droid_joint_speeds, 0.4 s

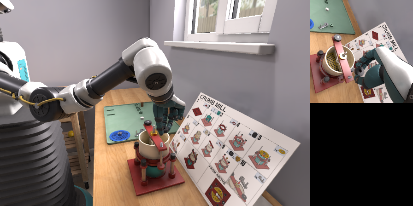R joints 70 38 54 53 -105 -54, 578 -486 235, 0 1 -100, 72 69 0, 21, tips 15 28 124, 24 64 126, 7 65 125, -10 42 56, -22 42 51. Torso joints 308. Base. Camera 405 -899 490, 30 88 -36, 95 -32 1

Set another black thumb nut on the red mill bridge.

[0.00, 0.02, -0.20, 0.03, -0.01, -0.32, 0.94, 0.000, 0.000, 0.000, 0.000, 0.000, 0.000, 0.000, 0.000, 0.000, 0.000, 0.000, 0.000, 0.000, 0.000, 0.000, 0.000, 0.000, 0.000, 0.000]
